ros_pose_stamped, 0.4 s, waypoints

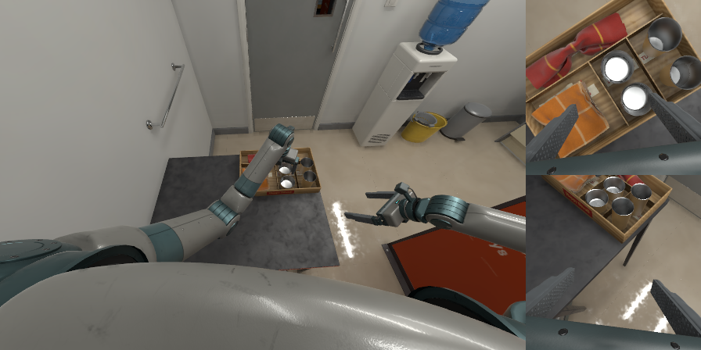R 439 -337 981, 38 39 -84, 71 -70 0, 126. L 610 -17 944, 21 -5 -98, -23 -97 0, 118. Base. Head 7 57. Camera 124 5 1626, 53 7 -84, 12 -99 0
right_pose: {position: {x: 0.4391, y: -0.3375, z: 0.9812}, orientation: {x: -0.885, y: -0.368, z: -0.263, w: 0.110}}
right_gripper: {position: 0.1261}
left_pose: {position: {x: 0.6104, y: -0.0166, z: 0.9438}, orientation: {x: 0.987, y: -0.117, z: 0.107, w: 0.010}}
left_gripper: {position: 0.1180}
base: {forward: 0.0000, left: 0.0000, turn_left: 0.000}
head: {pan: 0.120, tilt: 0.999}

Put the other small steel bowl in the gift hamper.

right_pose: {position: {x: 0.4390, y: -0.3378, z: 0.9814}, orientation: {x: -0.889, y: -0.363, z: -0.259, w: 0.109}}
left_pose: {position: {x: 0.6248, y: 0.0305, z: 0.9688}, orientation: {x: 0.993, y: -0.032, z: 0.116, w: 0.003}}
left_gripper: {position: 0.1220}
base: {forward: 0.0007, left: 0.0006, turn_left: 0.000}
